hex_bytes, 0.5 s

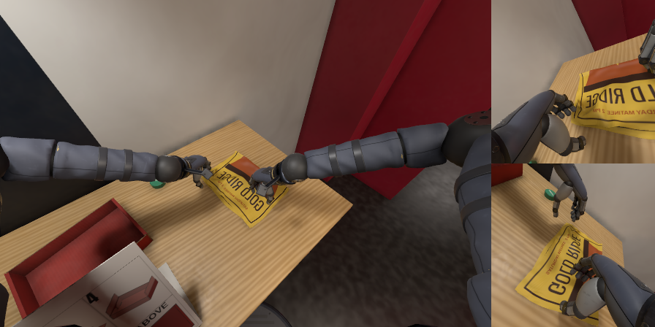R 55 579 362, 3 99 -11, -64 10 76, 54, tips 15 12 125, 21 82 126, 4 81 125, -13 81 122, -28 84 109. L -153 576 434, 8 100 6, -22 8 -97, 50, tips 15 -14 124, 21 -80 125, 4 -79 125, -13 -80 121, -28 -81 109. Base. Head 0 49. Camera 1441, 0 75 66, 100 0 0

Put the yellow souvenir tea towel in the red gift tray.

57CB0C79374A86765F7F78038117FE8007C880280E7FC7FE800800800800800800A3185A86F7F183A4A27A3800800800800800800800800800800800800800800800800800800800800
